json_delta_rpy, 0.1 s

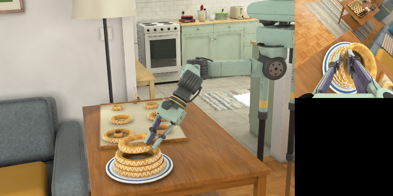R 970 148 119, 66 0 -75, 38 -86 34, 17. Base. Camera 1523 1100 614, -47 -83 -29, -86 51 -5

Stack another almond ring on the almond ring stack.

{"arm": {"position": {"x": 0.4, "y": 1.1, "z": -1.8}, "grip": 0.11}}
